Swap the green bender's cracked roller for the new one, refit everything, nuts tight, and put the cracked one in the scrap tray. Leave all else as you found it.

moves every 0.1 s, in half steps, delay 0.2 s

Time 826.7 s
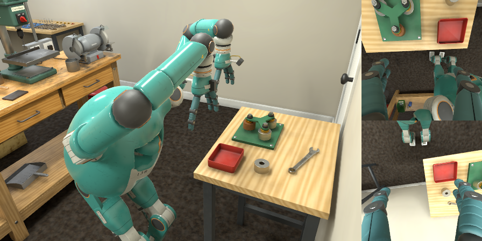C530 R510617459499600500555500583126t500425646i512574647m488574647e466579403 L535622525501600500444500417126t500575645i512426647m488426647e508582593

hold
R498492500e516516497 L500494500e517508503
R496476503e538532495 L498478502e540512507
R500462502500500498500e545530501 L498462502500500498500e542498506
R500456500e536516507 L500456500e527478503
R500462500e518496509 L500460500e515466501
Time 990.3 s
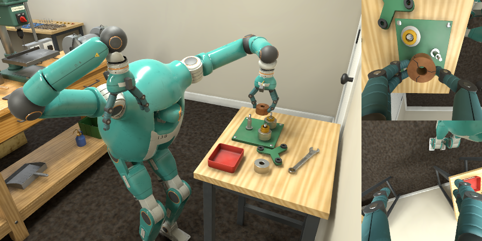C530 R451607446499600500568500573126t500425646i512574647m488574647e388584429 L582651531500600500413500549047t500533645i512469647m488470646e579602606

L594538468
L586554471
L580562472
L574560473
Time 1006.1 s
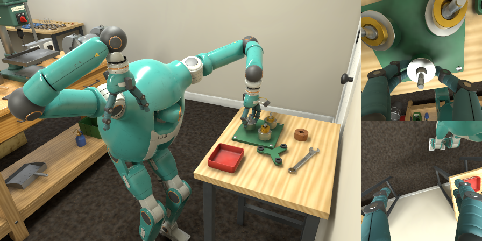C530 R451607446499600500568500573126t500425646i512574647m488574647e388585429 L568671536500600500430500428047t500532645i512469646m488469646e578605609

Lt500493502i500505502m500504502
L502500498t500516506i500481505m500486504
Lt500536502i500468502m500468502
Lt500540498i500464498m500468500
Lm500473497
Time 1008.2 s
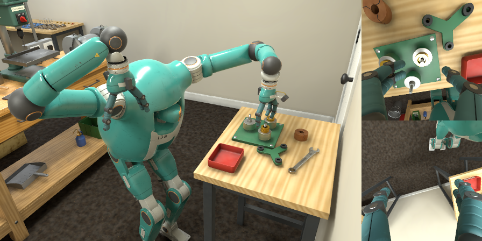C530 R451607446499600500568500573126t500425646i512574647m488574647e388585429 L579657515500600501430500428070t500549646i512462640m488463639e584606590

Lt500489487
Lt500491495i500502499
Lt500493501i500507498m500507498
Lt500502501i500501500m500501500
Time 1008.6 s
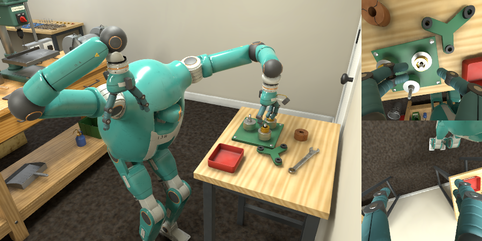C530 R451607446500600500568500573126t500425646i512574647m488574647e388585429 L580659514500600500430500428050t500536636i512469631m488469631e584606589

Lt500501495i500499500m500499500
Lt500500497i500499500m500500501
Lt500493497i500505498m500505498
L500506500t500501500i500499500m500499500
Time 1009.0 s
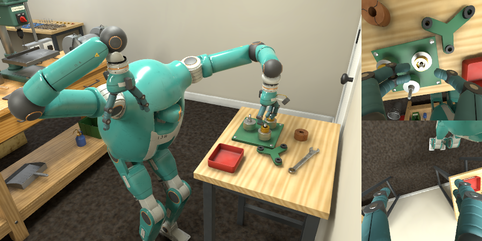C530 R451607446500600500568500573126t500425646i512574647m488574647e388585429 L580659514500600500430500428044t500533633i512471630m488471630e584606589

L501520504t500501498
L501532504
L503540504m500498501
L500536500
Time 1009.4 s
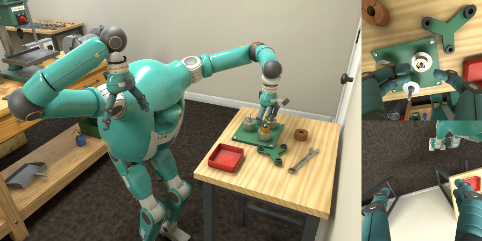C530 R451607446500600500568500573126t500425646i512574647m488574647e388585429 L580661515500600500430500428042t500531631i512471630m488472630e584607589

L500526500
L500514500
L500506500
L500502500
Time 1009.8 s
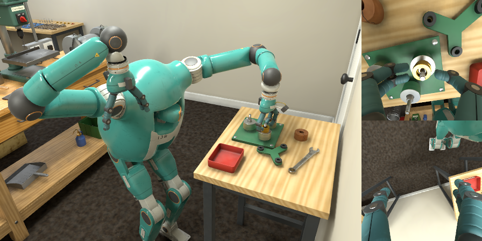C530 R451607446500600500568500573126t500425646i512574647m488574647e388585429 L580668515500600500430500428045t500532629i512470630m488470631e585610590

hold
hold
Lt500490500i500508500m500508500
Lt500487500i500512500m500512500
Lt500494500i500505500m500505500
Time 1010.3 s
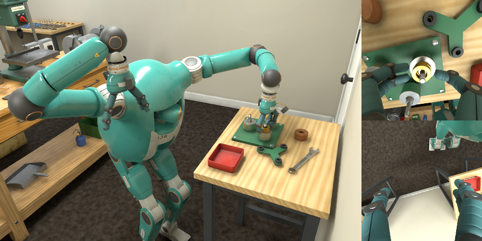C530 R451607446500600500568500573126t500425646i512574647m488574647e388585429 L580669515500600500430500428045t500532629i512470630m488470631e585610590

Lt500500499i500499500m500500499
Lt500498498i500500499m500501498
Lt500494496i500504497m500505497
hold
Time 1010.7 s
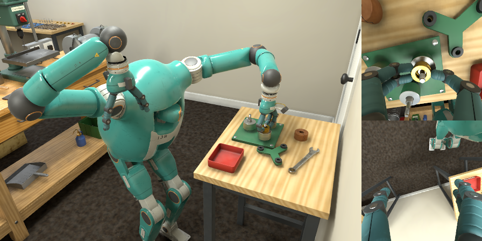C530 R451607446500600500568500573126t500425646i512574647m488574647e388585429 L580669515500600500430500428031t500524629i512476630m488476630e585610590

Lt500492497i500506498m500507498
Lt500493498
hold
Lt500493498i500506499m500508498
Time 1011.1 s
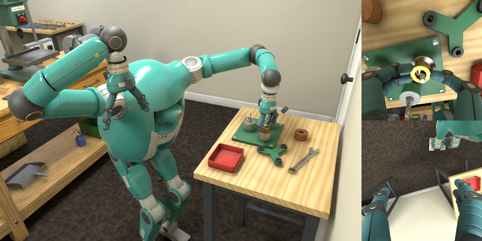C530 R451607446500600500568500573126t500425646i512574647m488574647e388585429 L580669515500600500430500428027t500522628i512478629m488477630e585610590

L500492500i500507498
L500480500m500508497
L500468500
L500460500
